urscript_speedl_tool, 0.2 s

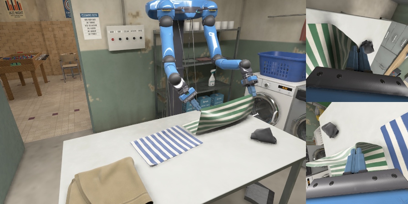R 254 457 961, 60 75 -28, -79 52 -31, 2. L 675 456 1146, 14 82 -55, 33 -56 -76, 6. Base. Camera 1476, -1 39 92, 100 3 0

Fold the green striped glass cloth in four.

speedl(in_tool([0.024, 0.023, 0.059, -0.01, -0.09, 0.09]), a=5) # right
rq_move(255) # right
speedl(in_tool([0.008, 0.014, 0.069, 0.09, -0.02, -0.02]), a=5) # left
rq_move(236) # left
set_base([0.000, 0.000, 0.00])
